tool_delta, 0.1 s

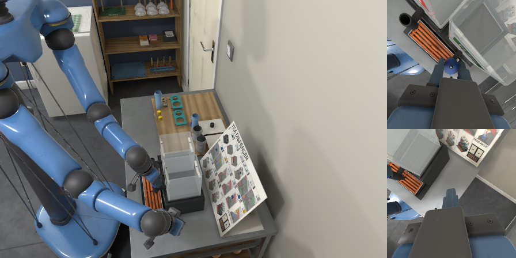R -26 994 537, 31 82 48, 84 0 -54, 0. L -129 1010 723, 21 95 23, 74 0 -68, 34. Base. Camera 1194, 2 70 72, 100 -3 0

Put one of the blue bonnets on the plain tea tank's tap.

R500500500500500500501 L497500510500500500495 B500500500
